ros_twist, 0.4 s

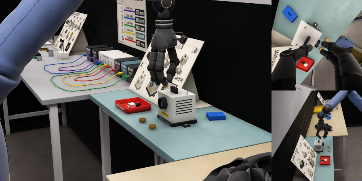R 728 34 166, 1 0 -100, -83 -56 -1, 25, tips 0 -25 176, 15 23 178, -15 23 178. Base. Camera 171 -1401 525, 29 92 -25, 95 -31 -3

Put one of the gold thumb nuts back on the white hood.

twist: {linear: {x: -0.143, y: -0.057, z: -0.020}, angular: {x: -0.03, y: -0.01, z: 1.95}}
gripper: {position: 0.025}
thumb: {thumb_x: 0.000, thumb_y: 0.000, thumb_z: 0.000}
index: {index_x: 0.000, index_y: 0.000, index_z: 0.000}
middle: {middle_x: 0.000, middle_y: 0.000, middle_z: 0.000}
cmd_vel: {linear: {x: 0.000, y: 0.000}, angular: {z: 0.000}}
